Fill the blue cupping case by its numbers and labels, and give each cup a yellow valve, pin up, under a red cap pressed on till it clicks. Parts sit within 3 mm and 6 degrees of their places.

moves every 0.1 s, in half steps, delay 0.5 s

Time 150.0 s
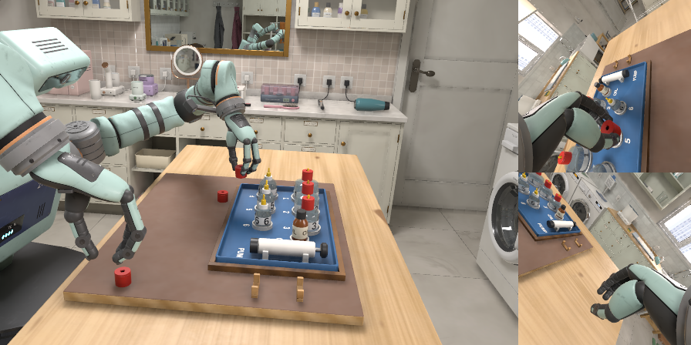C519 R460560351500600500600500507017t512525604i518554605m503554605e375547324 L498574467499600500428499570018t512479604i518448605m503448605e454557546

hold
hold
L498500500494500503500
L500500500489500507500
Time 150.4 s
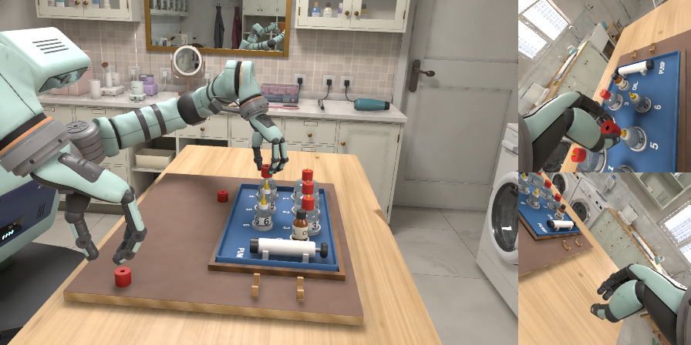C519 R460560351500600500600500507017t512525604i518554605m503554605e375547324 L507575468500600500423500563018t512479604i518448605m503448605e456559543

L500500502487500509500
L498502502487500507500
L498510502490500505500
L496516500
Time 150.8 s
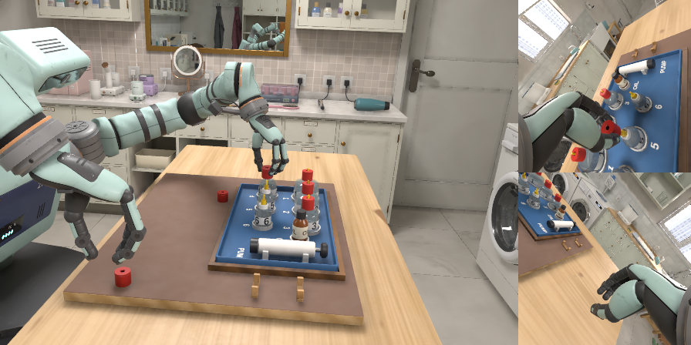C519 R460560351500600500600500507017t512525604i518554605m503554605e375547324 L507575468500600499422500563019t512479604i518448606m504447605e456559543

L496520500
L498518500
L498516502
L498512500
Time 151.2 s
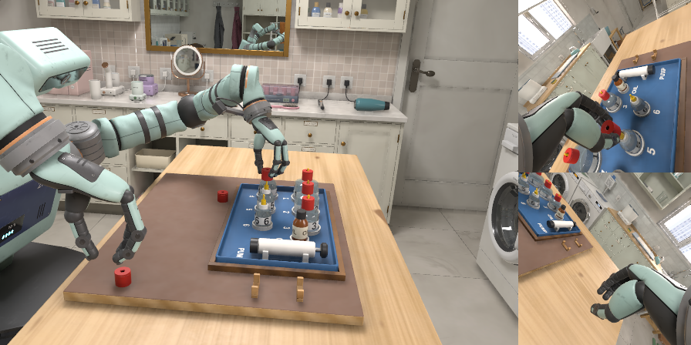C519 R460560351500600500600500507017t512525604i518554605m503554605e375547324 L507577467494599490422502563019t512479604i518448606m504447605e456561545

L498508500
L498506502
L498502502
hold
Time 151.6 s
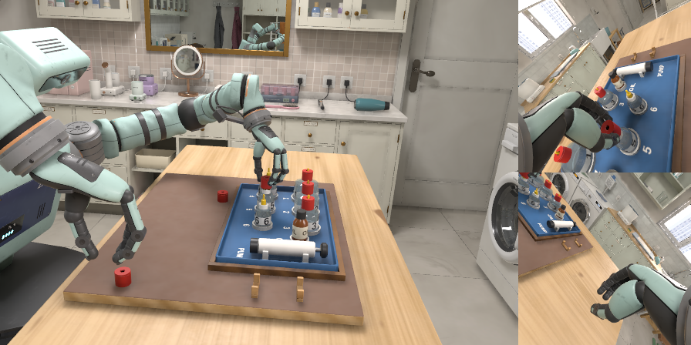C519 R460560351500600500600500507017t512525604i518554605m503554605e375547324 L507582467493599489422502563019t512479604i518448606m504447605e455564546

hold
L498498500t501496499i500504499m500501500
L498500500t501500500i500501500m500501500
Lt500501500i500499500m500499500
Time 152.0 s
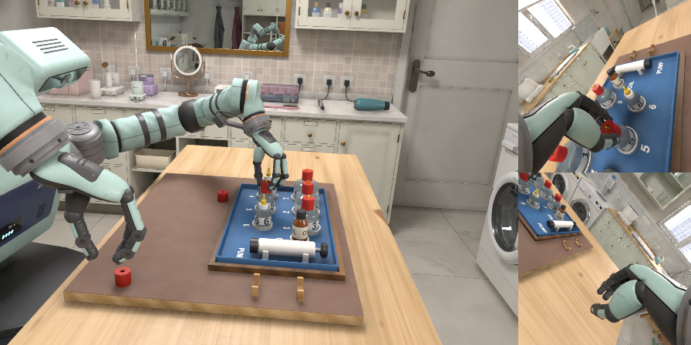C519 R460560351500600500600500507017t512525604i518554605m503554605e375547324 L507584467493599489422502563019t512479604i518448606m504447605e455565547

Lt500501500i500498500m500498500
L498496502t500502500i500497500m500497500
L498490502t500503500i500497500m500497500
L496476500t500504500i500493500m500494500
L494466503t500501500
L487474513m500496500
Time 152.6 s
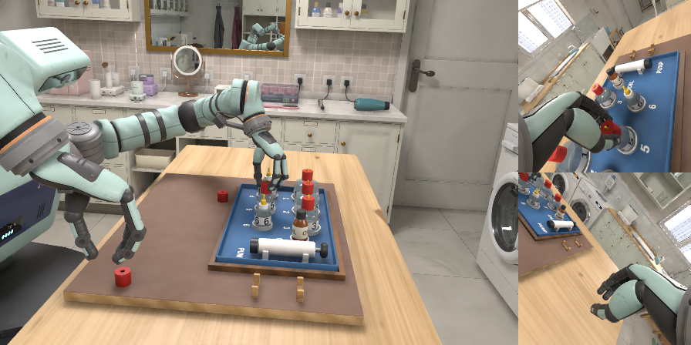C519 R460560351500600500600500507017t512525604i518554605m503554605e375547324 L507584467493599489422502563022t513481604i518447606m504446605e455565547

L480490522
L482502520
L491510511
L496520504
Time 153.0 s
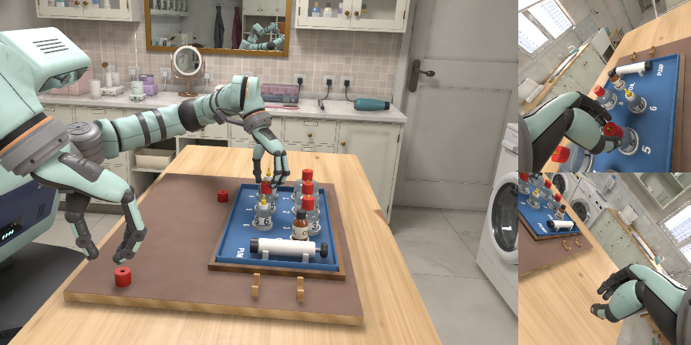C519 R460560351500600500600500507017t512525604i518554605m503554605e375547324 L507580467493599489422502563031t512484604i518440606m504441605e455563546

L498528500
L498528500
hold
Lm500499502
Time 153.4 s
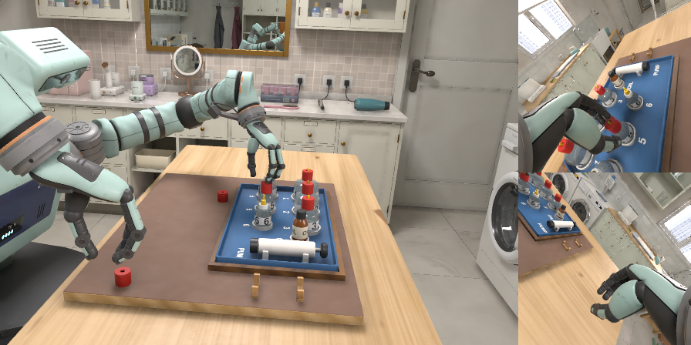C519 R460560351500600500600500507017t512525604i518554605m503554605e375547324 L504580471494599489422502563031t512483604i518439606m504439605e453563550

Lm500499503
L500522502t500501500i500498500m500497503
L500508502i500497500m500496504
L498492502m500495504
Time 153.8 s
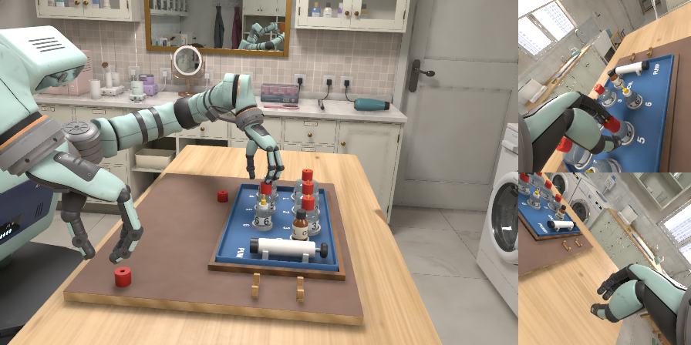C519 R460560351500600500600500507017t512525604i518554605m503554605e375547324 L504581471496599488422504563031t512483604i518439605m504439603e453564551

L492476505502508502500t500501500m499494504
L483468510504518500500
L469476517504526498500m500499499
L458494524504532496500m500502498
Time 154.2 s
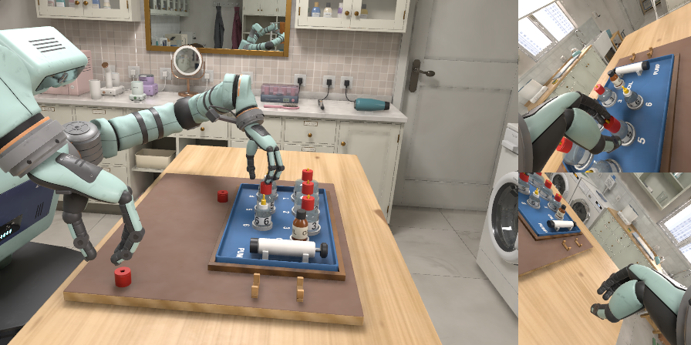C519 R460560351500600500600500507017t512525604i518554605m503554605e375547324 L504581471495599488422504563032t512483604i518438605m504440604e453564550

L456508528504536496500
L458516526502536498500
L458522524502536498500
L460524524504536498500
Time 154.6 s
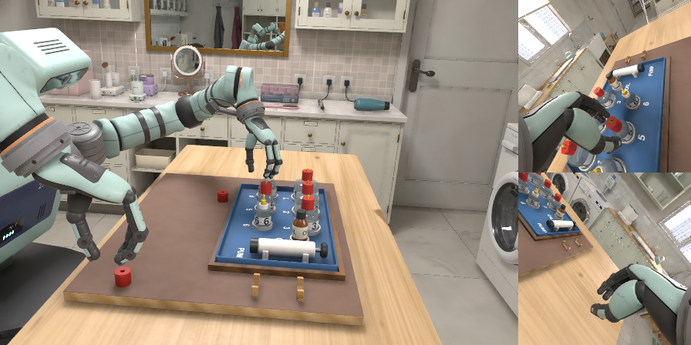C519 R461560351500600500600500507017t512525604i518554605m503554605e375547324 L502577472494599491428502570036t512484604i518437605m503434607e452562550

L460526526504536496500
L462528524504536496500
L468534519504534498500
L473536515504532498500
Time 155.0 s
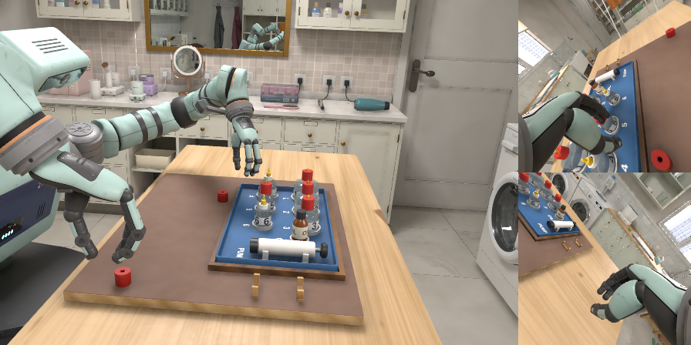C519 R460560351500600500600500507017t512525604i518554605m503554605e375547324 L493579478496600494449503586035t512484604i518437605m503436605e448564557

L483528510504524498500
L492518505502516498500
L496510502500508500500
hold
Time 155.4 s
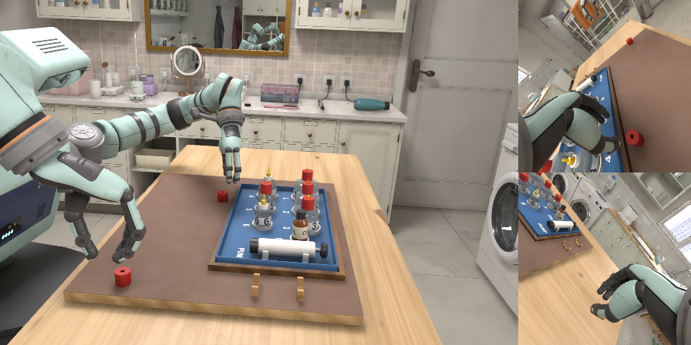C519 R460560351500600500600500507017t512525604i518554605m503554605e375547324 L485585483499600498475502597035t512484604i518437605m503436605e443567562

hold
hold
L498512500t500495500i500505500m500506500
L498526502
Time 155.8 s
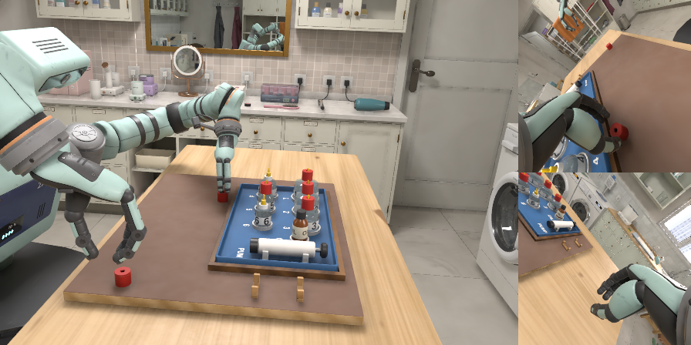C519 R460560351500600500600500507017t512525604i518554605m503554605e375547324 L482592485500600500491500600035t512484604i518437605m503436605e442570564

L498524502m500506500
L498514502t500496500i500504500m500506500
Lt500496500i500504500m500506500
Lt500496500i500504500m500506500
Lt500501500i500505500m500501499
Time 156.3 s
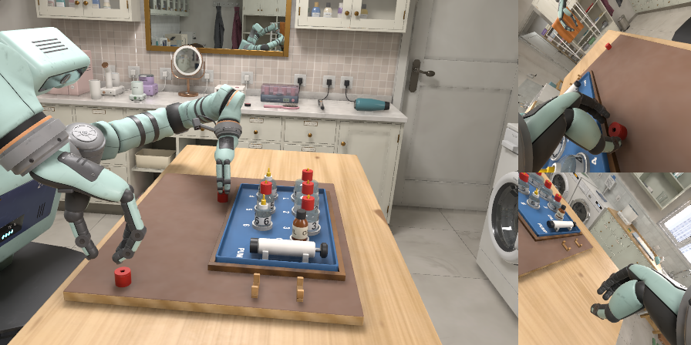C519 R460560351500600500600500507017t512525604i518554605m503554605e375547324 L482594485500600500491500600031t512482604i518439605m503439606e441572565

L500494500t500498499i500501500m500502499
L500482500500498500500t501492498i500503499m501503499
L506464501500496500500t501487497i500504498m501504499
L526442504500488500500t501490498m500503499
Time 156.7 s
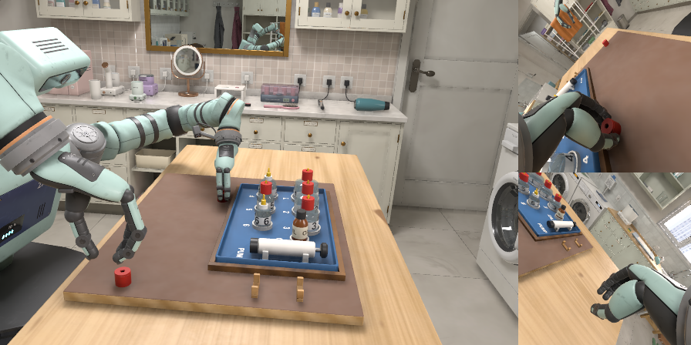C519 R460560351500600500600500507017t512525604i518554605m503554605e375547324 L482597485500600500491500600021t513478605i518444605m503446606e441572565

L549428505500480500500m500504499
L567426508500478500500i499505499m500504498
L575432509502476498500t501490498i499506499m500505498
L577442509502478498500t501489497i499507498
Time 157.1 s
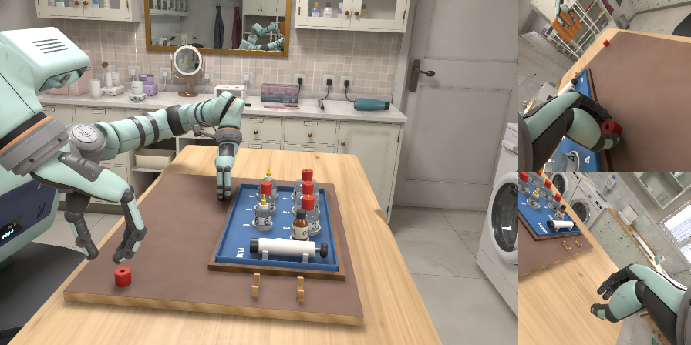C519 R460560351500600500600500507017t512525604i518554605m503554605e375547324 L482595485500600500490500599019t513478604i518445605m503447606e442571564

L571456507500480498500t500488497
L549484505500484498500
L524506504500490498500
L508508503t500490498i500506499
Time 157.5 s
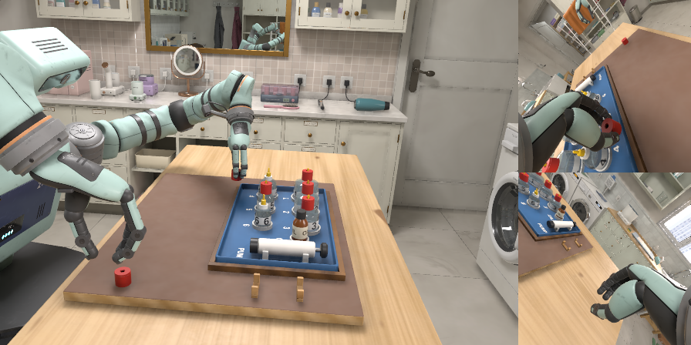C519 R460560351500600500600500507017t512525604i518554605m503554605e375547324 L495580486499600500476500597019t513477604i518445605m503447605e448566557

Lt500492498i500505499m501503499
hold
hold
L498512500
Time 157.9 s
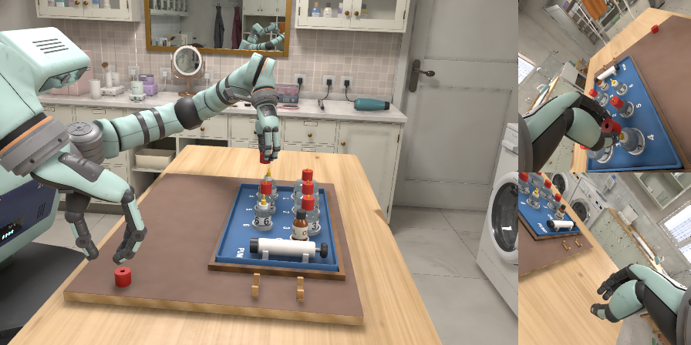C519 R461560351500600500600500507017t512525604i518554605m503554605e375547324 L508574487499600500463500593018t513477604i517445605m503447605e452564551

L496524500
L496526500
L498520500
L498516500
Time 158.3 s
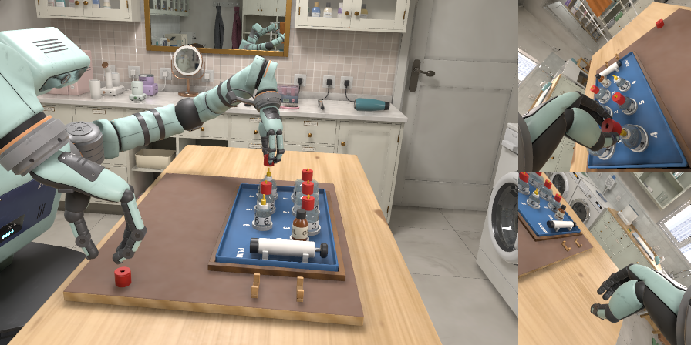C519 R460560351500600500600500507017t512525604i518554605m503554605e375547324 L509575488500600500462500593019t513477604i518445605m503447606e452564551

L498512502
L498510502e500500500
L498506500
L496502500
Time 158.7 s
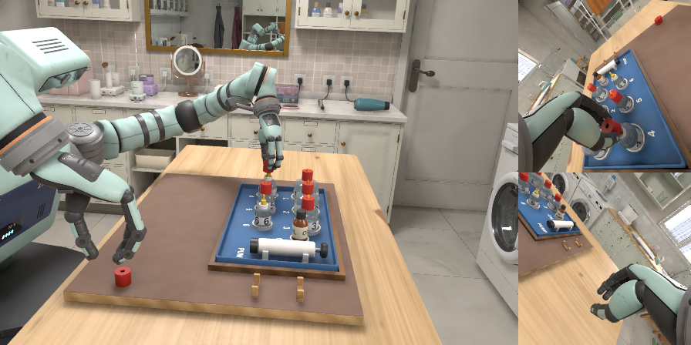C519 R460560351500600500600500507017t512525604i518554605m503554605e375547324 L509580487500600500462500593019t513477604i518445605m503447606e452567553

hold
hold
Lt500494498i500504499m500503499
Lt500498500i500501500m500501500
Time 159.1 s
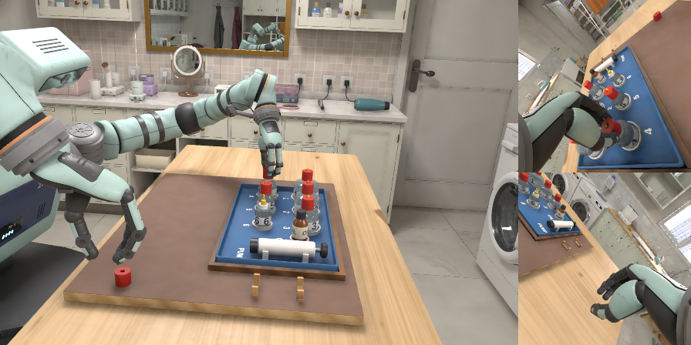C519 R460560351500600500600500507017t512525604i518554605m503554605e375547324 L509583487500600500462500593019t513477604i518445605m503447606e451568554

Lt500501500i500499500m500499500
Lt500501500i500498500m500498500
L498496502t500502500i500498500m500498500
L498490502t500502500i500497500m500497500
L498476500t500504500i500495500m500494500
L496466502t500503500i500497500m500494500
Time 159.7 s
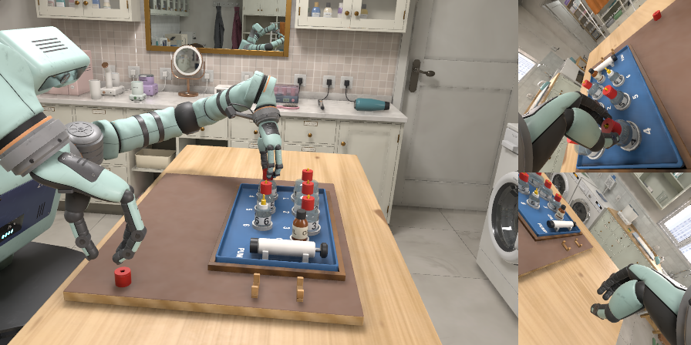C519 R460560351500600500600500507017t512525604i518554605m503554605e375547324 L508583487500600500462500593020t513478604i518445605m503447606e451568554

L491474513i500498500
L486490523
L488502519
L493510511
